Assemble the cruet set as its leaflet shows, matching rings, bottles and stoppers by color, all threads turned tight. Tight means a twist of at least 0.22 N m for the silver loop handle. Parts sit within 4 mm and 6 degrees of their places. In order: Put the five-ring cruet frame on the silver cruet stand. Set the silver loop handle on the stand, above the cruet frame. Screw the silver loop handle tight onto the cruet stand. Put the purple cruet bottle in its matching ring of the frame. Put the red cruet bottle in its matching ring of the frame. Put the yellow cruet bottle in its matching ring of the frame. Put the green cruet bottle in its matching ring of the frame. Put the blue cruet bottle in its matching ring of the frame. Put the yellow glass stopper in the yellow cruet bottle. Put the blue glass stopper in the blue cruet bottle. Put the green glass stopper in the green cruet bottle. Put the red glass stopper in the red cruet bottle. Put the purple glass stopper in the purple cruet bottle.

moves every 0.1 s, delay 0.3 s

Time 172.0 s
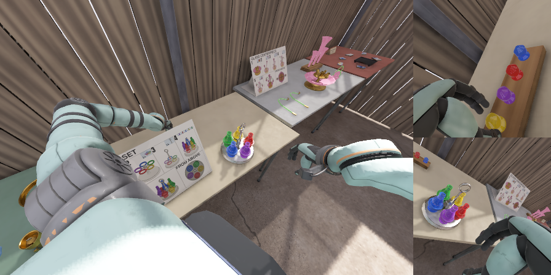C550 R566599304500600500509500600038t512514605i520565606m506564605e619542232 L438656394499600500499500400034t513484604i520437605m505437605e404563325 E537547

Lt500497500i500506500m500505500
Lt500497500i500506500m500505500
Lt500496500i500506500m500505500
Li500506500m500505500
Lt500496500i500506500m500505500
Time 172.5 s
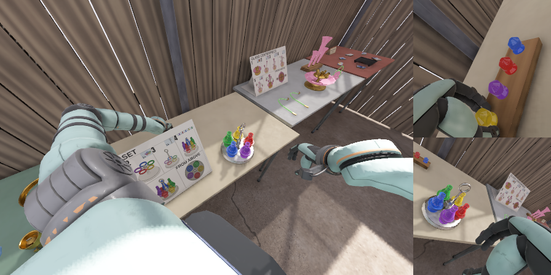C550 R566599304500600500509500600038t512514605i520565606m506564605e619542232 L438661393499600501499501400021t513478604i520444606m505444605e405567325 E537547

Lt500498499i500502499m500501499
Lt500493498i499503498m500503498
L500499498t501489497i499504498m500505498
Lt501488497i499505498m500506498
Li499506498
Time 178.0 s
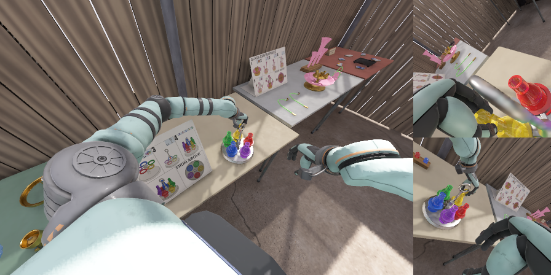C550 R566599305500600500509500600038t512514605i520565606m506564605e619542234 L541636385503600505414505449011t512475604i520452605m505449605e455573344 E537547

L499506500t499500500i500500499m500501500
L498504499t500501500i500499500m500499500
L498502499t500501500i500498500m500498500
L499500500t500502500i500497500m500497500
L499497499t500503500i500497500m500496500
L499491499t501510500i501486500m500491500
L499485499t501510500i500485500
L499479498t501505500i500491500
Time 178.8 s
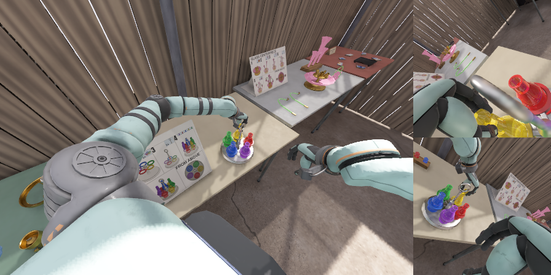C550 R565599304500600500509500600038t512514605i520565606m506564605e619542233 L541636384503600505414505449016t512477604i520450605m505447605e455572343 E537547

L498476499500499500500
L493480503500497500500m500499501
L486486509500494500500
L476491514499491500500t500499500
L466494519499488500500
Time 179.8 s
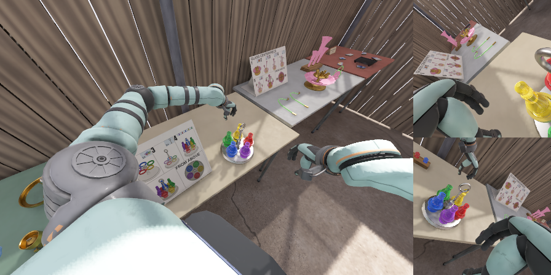C550 R565599304500600500509500600038t512514605i520565606m506564605e619541232 L523626394502600503429504430034t513484604i520437605m505438606e443564344 E537547

L450516514499483501500
L450517513499482501500
L451518512500482500500
L453520510500482500500
L455521508499483501500
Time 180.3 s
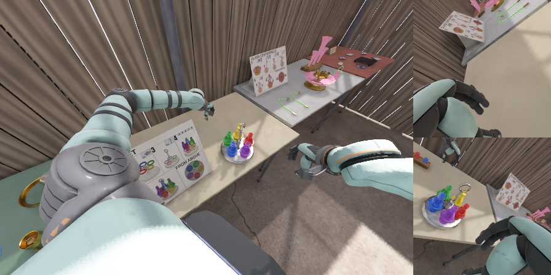C550 R565599304500600500509500600038t512514605i520565606m506564605e619541232 L495635403501600501455501411034t513484604i520437605m505438606e430564340 E537547

L462521506499485501500
L471518503500488500500
L481513501500492500500
L489507500500495500500
L495502499
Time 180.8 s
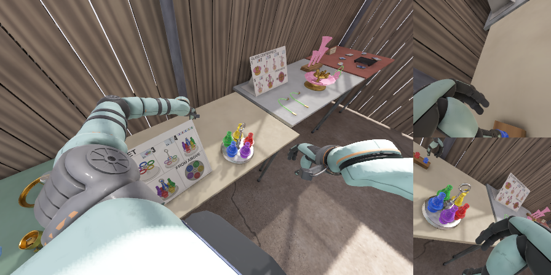C550 R565599304500600500509500600038t512514605i520565606m506564605e619542232 L472647408501600500484500401034t513484604i520437605m505438606e423568336 E537547

hold
hold
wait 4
L501501499
L501506500501500501500e507503502
L501510500
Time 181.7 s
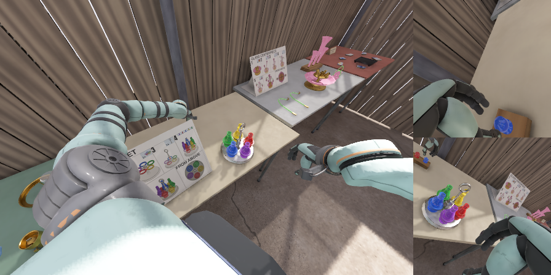C550 R565599304500600500509500600038t512514605i520565606m506564605e619542232 L468650409501600500491500400034t513484604i520437605m505438606e422570335 E537547

L501513499
L500515498
L500514498t500498501i500502501m500503500
L500511499t500496501i500504501m500505500
L500508499t500496500i500505500m500506500
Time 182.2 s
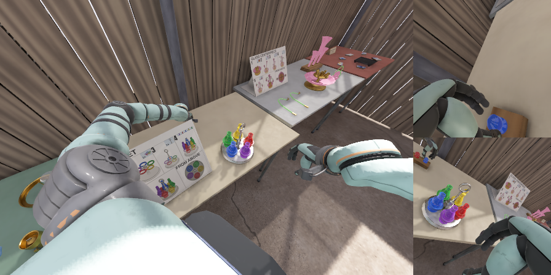C550 R565599304500600500509500600038t512514605i520565606m506564605e619542232 L468656409500600500491500400034t513484604i520437605m505438606e425573336 E537547

L500503498t500494500i500506500m500506500
Lt500494500i500506500m500506500
Lt500495500i500506500m500506500
Lt500495500i500506500m500506500
Lt500499500i500506500m500501500
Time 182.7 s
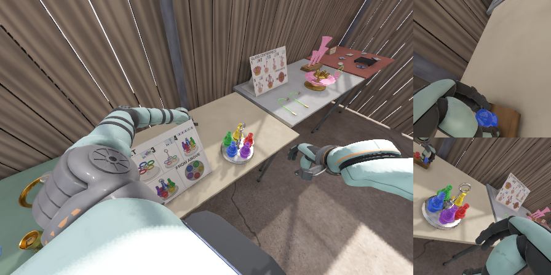C550 R565599304500600500509500600038t512514605i520565606m506564605e619542232 L468661409500600500491500400022t513479605i520443606m505445606e427577336 E537547

Li500506500m500500499
Li500505500
Lt500492498i499502499m500505499
Lt501487497i498504498m500506498
Lt501491498i499502499m500504499
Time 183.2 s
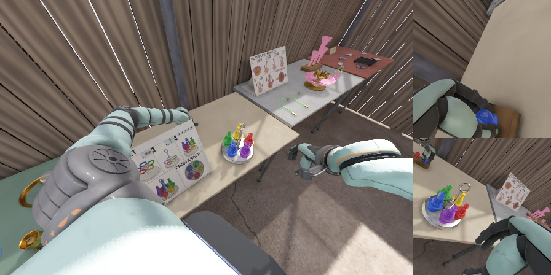C550 R565599304500600500509500600038t512514605i520565606m506564605e619542232 L468661409500600501491501400015t513477605i521451606m505448606e427577336 E537547

Lt501491498i499503499m500505498
Lt501490497i499504498m500506497
Lm500507497
hold
L500495499t501490497
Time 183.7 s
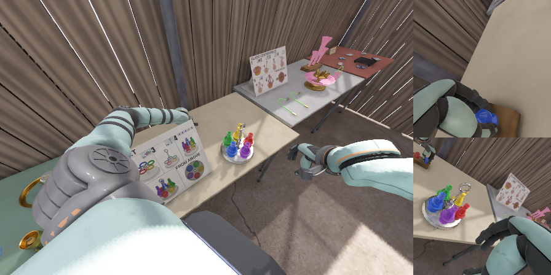C550 R565599304500600500509500600038t512514605i520565606m506564605e619542233 L468661409500600501491501400013t513475605i520451606m505448606e427577336 E537547

L500490499t501489497
L502485498i499505499m499508497
L505482498500499500500
L510479496500498500500
L519475494500497500500t501489497
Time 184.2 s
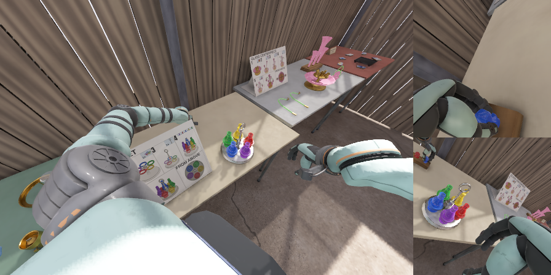C550 R565599304500600500509500600038t512514605i520565606m506564605e619542232 L468659409500600500491500400012t513474604i520451605m506448606e427576336 E537547

L527471490500495500500t501488497i499505498
L534468486500493500500m500508496
L537468482501493501500
L537470478501493501500t501487496m500509496
L536473473500492500500e516495507
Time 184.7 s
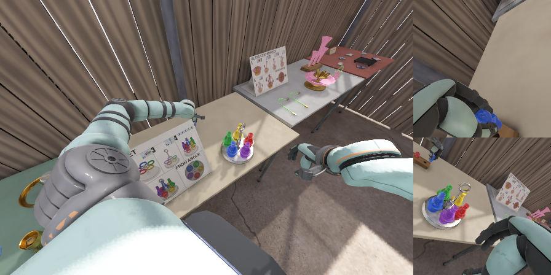C550 R565599304500600500509500600038t512514605i520565606m506564605e619542232 L478646406500600501497501400012t513474605i520451606m505449606e426571337 E537547

L535477468500491500500i499505498e519496507
L534482463500492501500
L532486460500492501500
L532489459501492501500
L532490459501493501500
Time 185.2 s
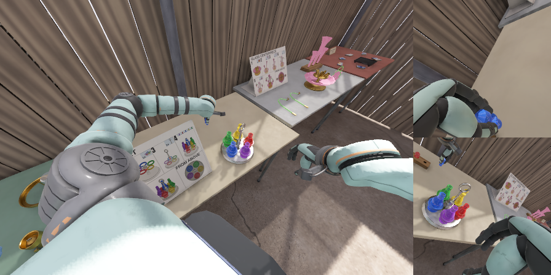C550 R565599304500600500509500600038t512514605i520565606m506564605e619542233 L498633392499600502512502401011t513474605i520451605m505449606e433568340 E537547

L534492460500493501500
L535495461500492501500e541506503
L534498465500493501500
L531500470500494501500
L524501476500495501500
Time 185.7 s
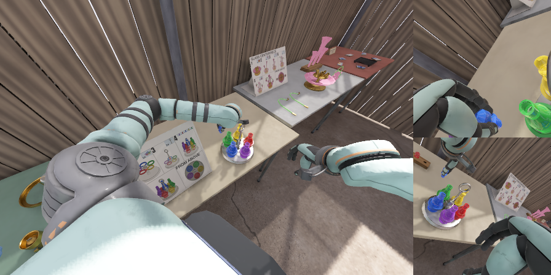C550 R565599304500600500509500600038t512514605i520565606m506564605e619542233 L516628371497600503526504404011t513474605i520451605m505449606e447572342 E537547

L515502484500497500500
L508501491
L502500496
hold
Lm500510495
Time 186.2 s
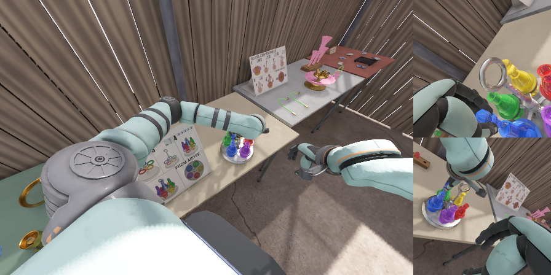C550 R565599304500600500509500600038t512514605i520565606m506564605e619541233 L528629359496600503535504406011t513474605i520451605m505449606e464574342 E537547

hold
hold
hold
L498499499
hold
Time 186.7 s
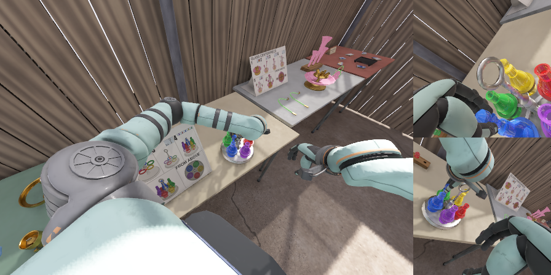C550 R565599304500600500509500600038t512514605i520565606m506564605e619541232 L529629358496600503535504406011t513474605i520451605m505449606e465574342 E537547

hold
hold
L500499499500500502500
L501499499500500504500
L501499499500500505500
L501500499500500505500i500504499m499511494
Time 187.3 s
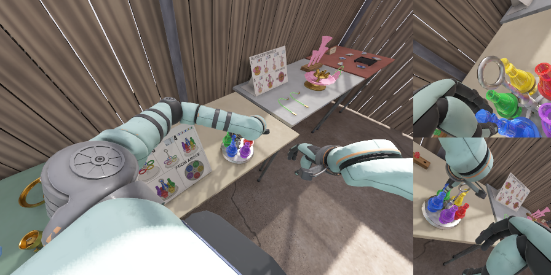C550 R565599304500600500509500600038t512514605i520565606m506564605e619541233 L528629358496600503535504406011t513474605i520451605m505449606e465574342 E537547

L501501498
L500503499
L499504499
L499505499
L499507499
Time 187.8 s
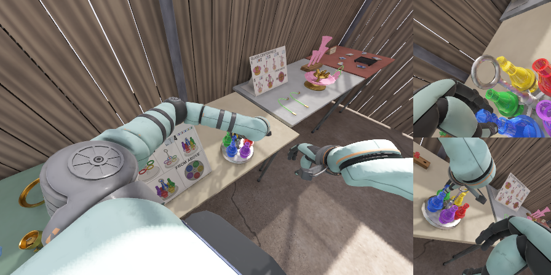C550 R565599304500600500509500600038t512514605i520565606m506564605e619541233 L529630358489599503534506406011t513474605i521451605m505449606e468574341 E537547

L499508499
L499508499
L499509499
L499510499t500488497
L499510499
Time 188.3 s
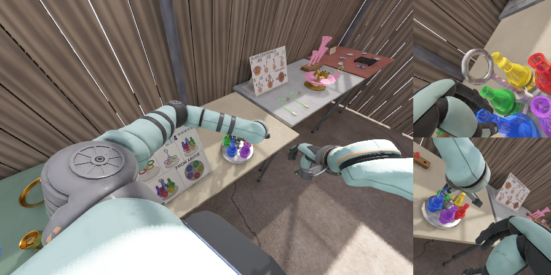C550 R565599304500600500509500600038t512514605i520565606m506564605e619541233 L529634358489599503534506406011t513474604i521451605m505449605e469576340 E537547

L499509499t501487496i498506498m501508497
hold
hold
L499507499t501490497i499504498m500507497
R500499501 L499506499t500498499i500497500m500500499
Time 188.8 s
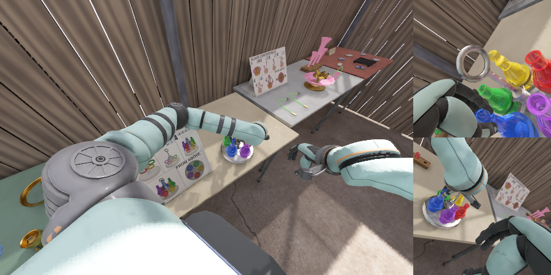C550 R566599305500600500509500600038t512514605i520565606m506564605e619542234 L529636359489599503534507406011t513473604i520451605m505448605e470578341 E537547

L499504499t500507500i501489500m500492499
L498502499t500510501i501487501m500490500
L498500500t500511501i500487501m500489501
L499494499i499494500m500494500
L499488498t500503500i499498500m500498500
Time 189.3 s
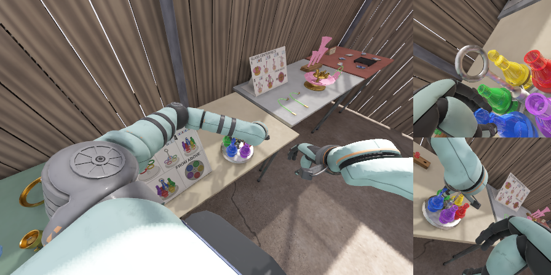C550 R566599305500600500509500600038t512514605i520565606m506564605e619542233 L529637359489599503534506406019t512476604i521445605m505444605e469578340 E537547

L499484498t501500500i500501500m500501500
L499479498i500501500
L498477500t500499500
L492479503
L483483507500499500500
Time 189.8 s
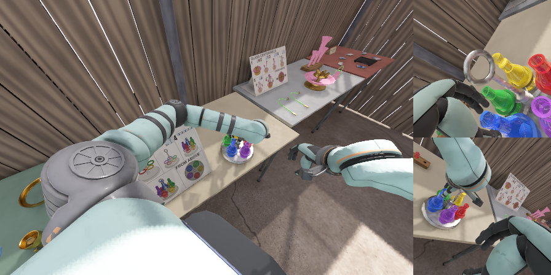C550 R565599304500600500509500600038t512514605i520565606m506564605e619541233 L529632358489599503534506406035t513484605i520437606m505437605e469576340 E537547

L471484514500499499500e471493505
L462485521500499499500
L458488526500499499500
L458492530499499498500
L459496532
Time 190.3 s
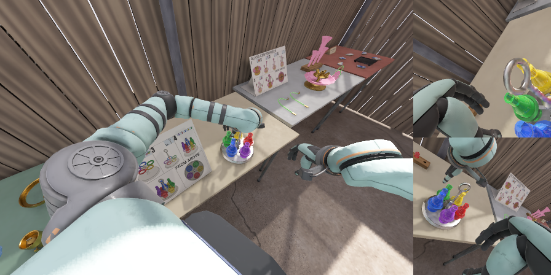C550 R565599304500600500509500600038t512514605i520565606m506564605e619542232 L519623363490599503535506407034t513484605i520437606m505438605e460569343 E537547

L459499532500499499500
L458501530
L457503528500499498500
L455506525500500498500
L453508522
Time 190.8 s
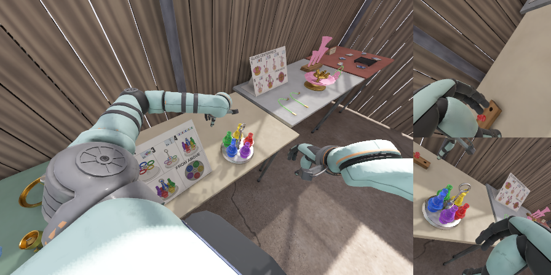C550 R565599304500600500509500600038t512514605i520565606m506564605e619542232 L497621380493600501537504407033t513484605i520437606m505438605e438566342 E537547

L453510517500501499500
L452512513500502498500
L451515507501503498500
L452517502500504499500
L453520498500504499500
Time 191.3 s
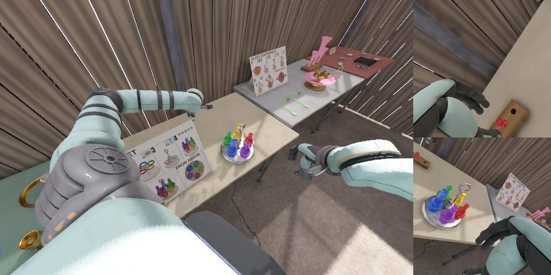C550 R565599304500600500509500600038t512514605i520565606m506564605e619542232 L472626392496600501536502407033t513484605i520437606m505438605e420562337 E537547

L454522495500504499500
L455523492500505499500
L457524490500505498500
L461523489500505499500
L467520490500504499500
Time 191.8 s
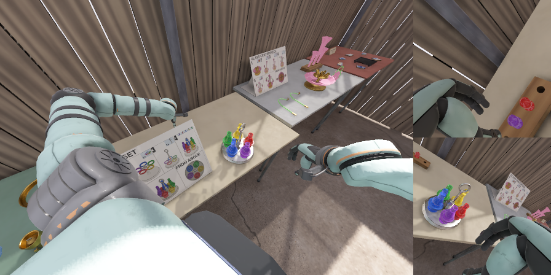C550 R566599304500600500509500600038t512514605i520565606m506564605e620542232 L446638393498600501529501404033t513484605i520437606m505438605e406556328 E537547

L478514492500503499500
L487508494500502500500
L494503496
hold
hold
